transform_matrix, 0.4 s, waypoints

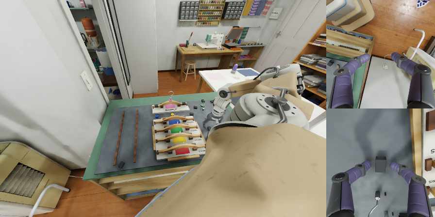R 134 -629 31, 0 -1 -100, 86 52 -1, 37, tips 0 -27 146, 0 26 147. L 374 248 228, 0 0 -100, 39 92 0, 41, tips 0 29 146, 0 -29 146. Base. Head -48 43. Camera 70 -64 651, 49 -55 -68, -75 -67 0
right matrix: -0.518 0.855 -0.004 0.134 0.855 0.518 -0.007 -0.629 -0.004 -0.007 -1.000 0.031; gripper: 0.037; thumb: 0.000 -0.027 0.146; index: 0.000 0.026 0.147
left matrix: -0.919 0.395 -0.005 0.374 0.395 0.919 0.004 0.248 0.006 0.002 -1.000 0.228; gripper: 0.041; thumb: 0.000 0.029 0.146; index: 0.000 -0.029 0.146
base: 0.000 0.000 0.000
head: -0.842 0.749

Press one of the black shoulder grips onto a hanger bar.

right matrix: -0.518 0.855 -0.003 0.134 0.855 0.518 -0.007 -0.629 -0.005 -0.006 -1.000 0.029; gripper: 0.013; thumb: 0.000 -0.014 0.146; index: 0.000 0.014 0.147
left matrix: -0.919 0.395 -0.005 0.374 0.395 0.919 0.003 0.248 0.006 0.001 -1.000 0.228
